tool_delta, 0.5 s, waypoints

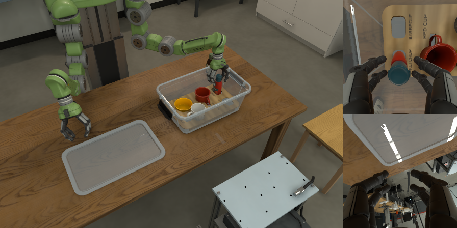R -407 948 781, 25 87 -43, 97 -18 19, 47, tips 19 -32 146, 18 31 147, -18 31 147, -18 -31 147. L 275 1069 1297, 10 98 -18, -89 0 -46, 59, tips 19 37 147, 18 -38 147, -18 -37 147, -18 36 147. Base. Camera 1939, 0 72 69, 100 0 0

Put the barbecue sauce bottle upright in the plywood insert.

R500500500500500500499t500500500i500500500m500500501r500500500 L483479407511509482520t500510500i500490500m500490500r500511500 B500500500
